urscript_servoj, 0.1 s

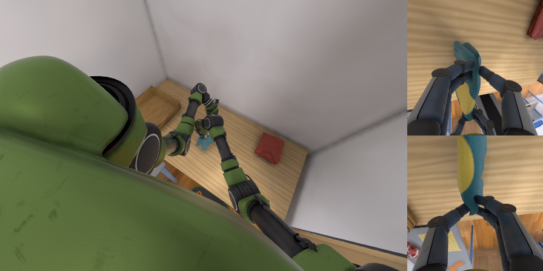R joints -51 23 74 24 -65 140, 416 263 226, 0 0 -100, -5 -100 0, 1, tips 0 -14 145, 12 6 146, -12 4 147. L joints 19 20 75 55 -110 81, 557 255 226, -1 -27 -96, -5 -96 27, 4, tips 0 13 145, 12 -8 146, -12 -8 146. Torso joints 833. Base. Camera 87 37 1018, 38 25 -89, 55 -84 0
servoj([-0.8951, 0.4073, 1.2890, 0.4257, -1.1358, 2.4472]) # right
rq_move(252) # right
set_thumb([0.000, -0.014, 0.145]) # right
set_index([0.012, 0.006, 0.146]) # right
set_middle([-0.012, 0.004, 0.147]) # right
servoj([0.3238, 0.3458, 1.3036, 0.9588, -1.9220, 1.4166]) # left
rq_move(247) # left
set_thumb([0.000, 0.013, 0.145]) # left
set_index([0.012, -0.008, 0.146]) # left
set_middle([-0.012, -0.008, 0.146]) # left
set_torso([0.833])
set_base([0.000, 0.000, 0.0000])

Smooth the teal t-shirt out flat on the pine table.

servoj([-0.8941, 0.4077, 1.3289, 0.4184, -1.1746, 2.4650]) # right
rq_move(255) # right
set_thumb([0.000, 0.009, 0.133]) # right
set_index([0.012, -0.013, 0.137]) # right
set_middle([-0.012, -0.014, 0.137]) # right
servoj([0.3354, 0.3520, 1.3201, 1.0016, -1.9499, 1.4441]) # left
rq_move(255) # left
set_thumb([0.000, -0.010, 0.134]) # left
set_index([0.012, 0.009, 0.138]) # left
set_middle([-0.012, 0.008, 0.138]) # left
set_base([0.000, 0.000, -0.0001])
